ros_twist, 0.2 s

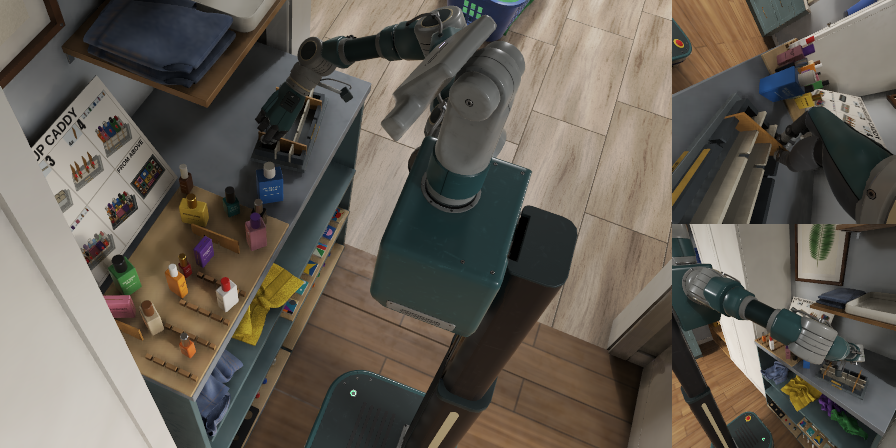R 496 -377 53, 45 12 -88, -8 99 9, 0, tips 15 37 125, 25 52 126, 7 54 126, -10 42 59, -21 40 54. Base. Camera 42 571 1321, 15 -52 -84, -93 -36 6

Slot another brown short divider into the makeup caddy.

twist: {linear: {x: -0.001, y: 0.001, z: 0.012}, angular: {x: 0.00, y: 0.00, z: 0.00}}
gripper: {position: 0.000}
thumb: {thumb_x: -0.003, thumb_y: -0.028, thumb_z: 0.005}
index: {index_x: 0.003, index_y: 0.016, index_z: 0.003}
middle: {middle_x: 0.001, middle_y: 0.016, middle_z: 0.003}
ring: {ring_x: 0.000, ring_y: 0.000, ring_z: 0.000}
little: {little_x: 0.000, little_y: 0.000, little_z: 0.000}
cmd_vel: {linear: {x: 0.000, y: 0.000}, angular: {z: 0.00}}
